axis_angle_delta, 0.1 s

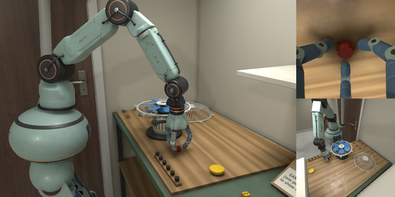R 416 -282 36, 4 7 -100, 66 75 8, 46, tips 0 -31 147, 27 15 146, -27 15 147. Base. Camera 18 -1115 494, 31 91 -27, 94 -33 -3

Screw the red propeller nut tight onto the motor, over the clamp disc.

position: 0.0 0.0 -0.6; rotation: -0.60 -0.79 -0.12 0.2; thumb: 0.0 0.1 -0.1; index: 0.0 0.0 0.0; middle: 0.0 0.0 -0.1
